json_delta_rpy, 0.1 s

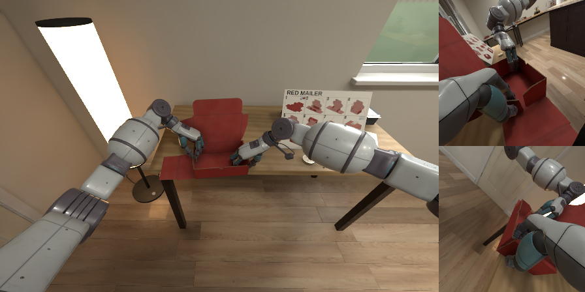R 726 -122 813, 18 4 -98, -6 100 3, 40, tips 21 39 153, 30 99 155, 6 98 154. L 778 121 829, -19 -9 -98, -3 100 -9, 0, tips 22 -48 152, 31 -65 154, 5 -66 154. Base. Head 0 43. Camera 212 0 1411, 73 0 -68, 0 -100 0

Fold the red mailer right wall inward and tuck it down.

{"right": {"position": {"x": -0.2, "y": -0.7, "z": 0.1}, "rotation": {"roll": -2.5, "pitch": -0.3, "yaw": -0.4}, "grip": 0.32, "thumb": {"thumb_x": -0.1, "thumb_y": 1.4, "thumb_z": 0.0}}}
